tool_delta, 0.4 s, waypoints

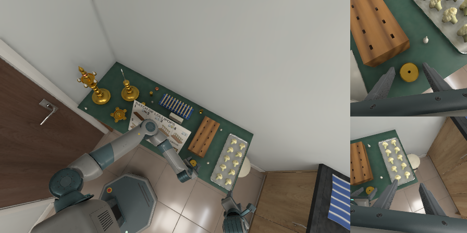R 383 887 -120, 42 87 26, 53 0 -85, 60. L 242 1202 76, 40 86 31, 61 0 -79, 78. Base. Camera 1227, 8 94 34, 100 -9 0

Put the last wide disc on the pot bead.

R500499500499500501500 L496500506500500500501 B500500500
